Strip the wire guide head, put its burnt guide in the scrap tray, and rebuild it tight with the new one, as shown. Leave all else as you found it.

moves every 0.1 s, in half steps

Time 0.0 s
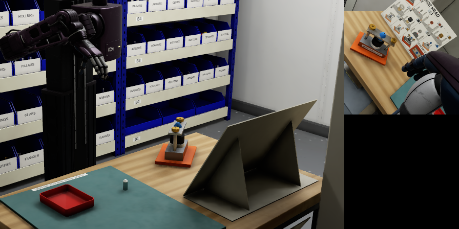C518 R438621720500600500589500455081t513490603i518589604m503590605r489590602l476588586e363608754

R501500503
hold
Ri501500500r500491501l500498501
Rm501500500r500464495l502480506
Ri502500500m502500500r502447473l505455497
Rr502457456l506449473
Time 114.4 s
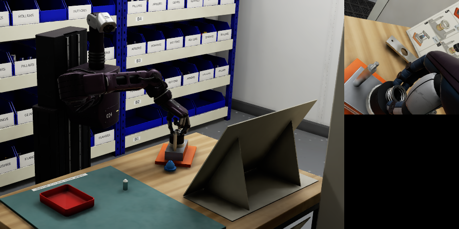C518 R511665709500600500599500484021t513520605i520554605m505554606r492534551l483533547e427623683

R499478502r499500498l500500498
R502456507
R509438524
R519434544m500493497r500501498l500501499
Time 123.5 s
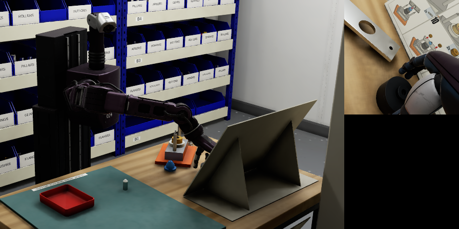C518 R536685680500600500599500484073t512497605i520581605m506582605r491534552l481534546e447632684

R499492502l501498503
R499466502r500500502l501499503
R499438504
R496410505r500500501
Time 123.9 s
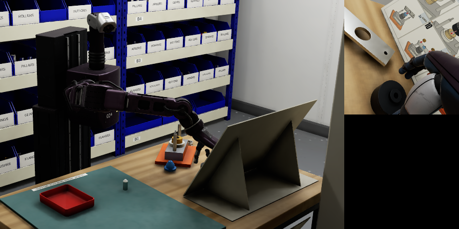C518 R537678679500600500599500484073t512496604i520582605m506582605r491535554l482532549e446630684

R493398508
R481400525r500499501e482454511
R464414545
R444440566
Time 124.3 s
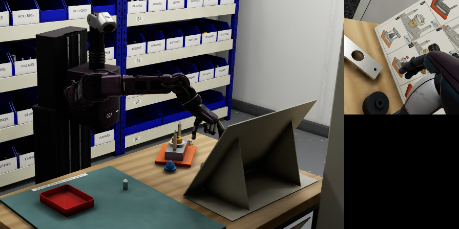C518 R533659684500600500599500484073t512496604i520582605m506582605r491534555l482532550e443622686

R434468579
R429486588e439484494
R429496588e444488496
R439518577e458498494
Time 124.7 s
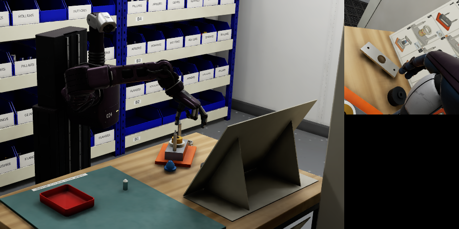C518 R518654700501600500599499483073t512496604i520582605m506582605r491534556l482532550e431618685

R452540562
R470554540
R485554520
R495536509
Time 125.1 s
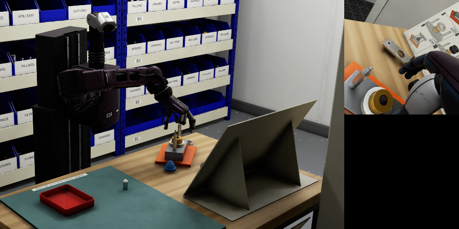C518 R511664709500600500599500483073t512496604i520582605m506582605r491534556l482532550e427621683

hold
hold
hold
hold
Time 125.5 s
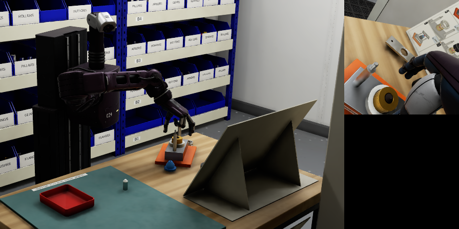C518 R511665709500600500599500484073t512496604i520582605m506582605r491534556l482532550e427622683

R502524501t500505500i500495500m500495500
R502548501
R499552502t500505500i500496500m500495500
R499538502t500504500i500495500m500495500e501510496
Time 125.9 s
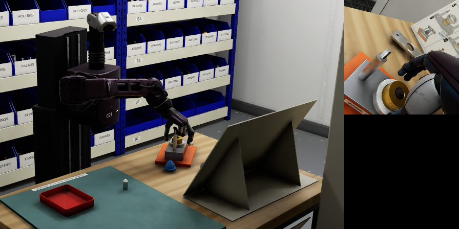C518 R511674709500600500599500484062t512502605i520577605m506577605r491534556l482532550e428625682

R499518504t500505500m500495500
Ri500495500m500495500
R499500502t500504500i500495500m500495500
Rt500504500i500495500m500495500
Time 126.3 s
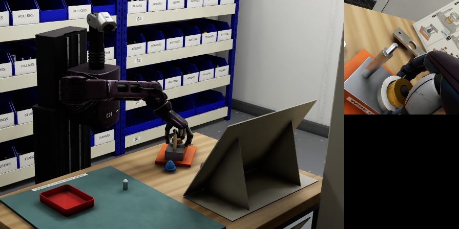C518 R511675709500600500599500484051t512506605i520570605m506570605r491534556l482532550e428625682

Rt500504500i500495500m500495500
Rt500499500i499500500m500498500
Rt500504500i499499500
Rt501510500i499497500m500497499r500500498l500501499
R501496503t501514499i500494499m499495498l500500498
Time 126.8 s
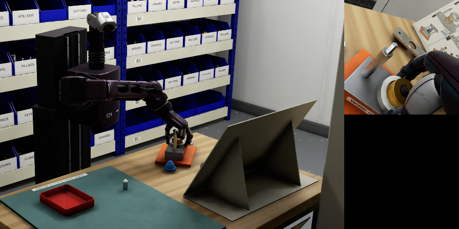C518 R511675709500600500599500484049t513508605i520569606m506569605r491534555l482533549e428625682

R501476503r500500497l501500498
R501452503t500513499i500493499m500493499l501500498
R499424502i500494500m500494500r500500498l501500498
R496406499r500500498l500500498
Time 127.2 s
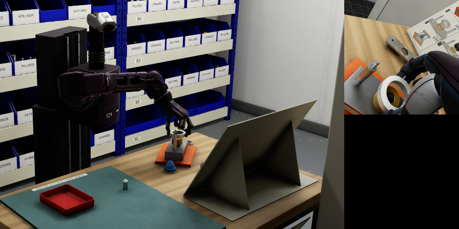C518 R511664709500600500599500484048t512508605i520568605m505568605r492534552l483533546e427622683

R479406487m500494499r500500498l500500498e472476509
R456424473e453494501
R434464457t501513499r500500498l500501498e432524490
R419508446
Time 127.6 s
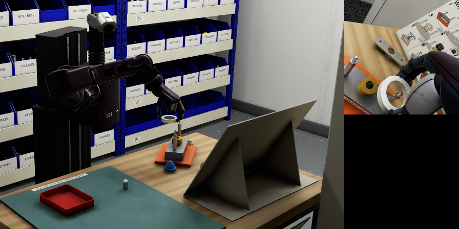C518 R501652702501600500599499484048t512508605i520568605m505568605r492533550l482533544e418621683

R412534441
R413542444r500501498l500501499
R422554449
R434570457
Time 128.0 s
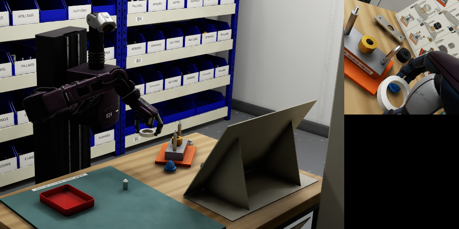C518 R484662690501600500599499484048t512508605i520568605m505568605r492534548l482534543e401639680

R457586471
R477590486
R491584495r500501500l500501500
R498572499
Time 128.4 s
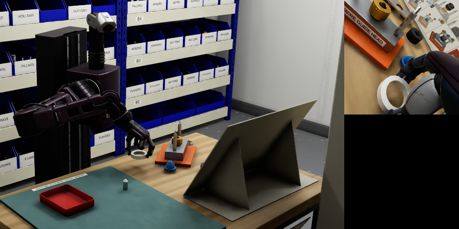C518 R479680686500600500599500484048t512508605i520568605m505568605r492535548l482535543e392652681

R501554503
R501536503
R501518503i499494499r500501499
R499506502
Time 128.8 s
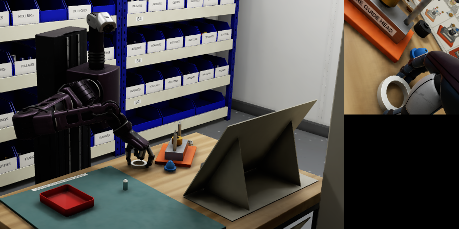C518 R479686686500600500599500484048t512508605i520568605m505568605r492536547l482535543e391655682

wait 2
Rt501510499i499496500m500496499
Rt500503500i500498500m500498500
Rt500499500i500501500m500501500
Rt500497500i500503500m500503500
Rt500495500i500505500m500505500
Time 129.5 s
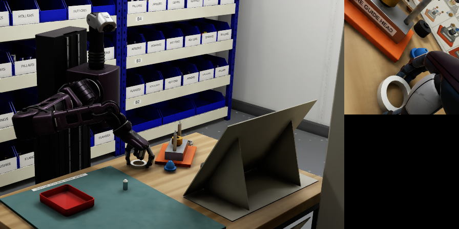C518 R479686686500600500599500484052t512505604i520570605m505571605r492536547l482536543e391655682

Rt500493500i500508500m500508500r500499504l500498502
Rt500496500i500506500m500506500r500499503l500499502
Rt500499500r500498506l500499503
Rr500500503
